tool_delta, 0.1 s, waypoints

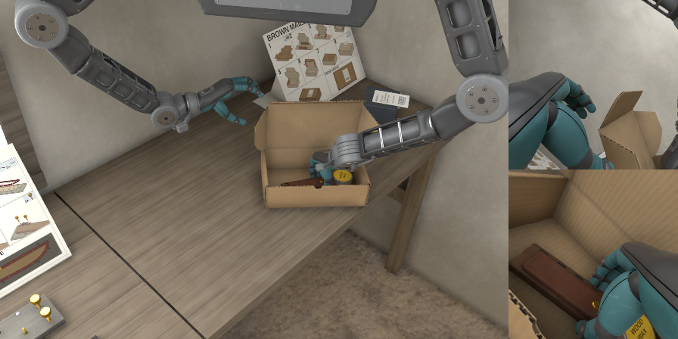R 196 949 1067, -1 100 2, -33 -2 95, 47, tips 15 16 124, 21 78 125, 4 77 125, -13 77 121. L -3 724 1106, 82 55 15, -50 82 -30, 71, tips 15 -4 125, 21 -89 125, 4 -89 125, -13 -90 121. Base. Camera 966, 1 65 76, 100 -1 0

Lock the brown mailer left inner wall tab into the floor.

R502501500499500501486t501520497i500490499m500493498r500498500 L500500500500500500501t500500500i500500500m500500500r500500500 B499500500
